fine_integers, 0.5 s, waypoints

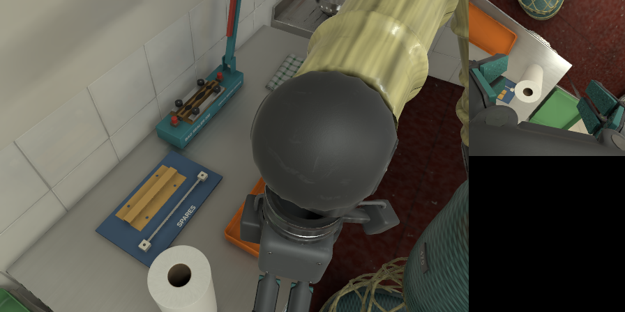R 499 214 436, -1 0 -100, 1 100 0, 112. Base. Camera 520 365 832, 15 -60 -78, -97 -23 -1
49905,21441,43610,-96,-31363,-19,11196,0,0,0

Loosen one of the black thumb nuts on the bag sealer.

62645,12745,37266,-1903,-30843,-633,11200,9,0,-6
